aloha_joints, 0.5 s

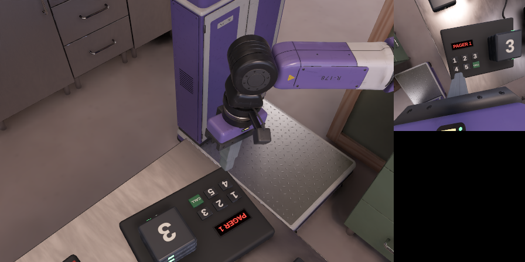R joints 56 92 86 72 92 89 60, 306 -655 121, -2 -11 -99, -14 -98 11, 0. Torso joints 427. Camera 593 -1010 789, -46 43 -78, 68 73 0
[0.979, 1.603, 1.503, 1.260, 1.610, 1.547, 1.047, 0.00, 0.427]

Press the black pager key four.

[0.957, 1.572, 1.524, 1.296, 1.649, 1.493, 1.070, 0.00, 0.427]
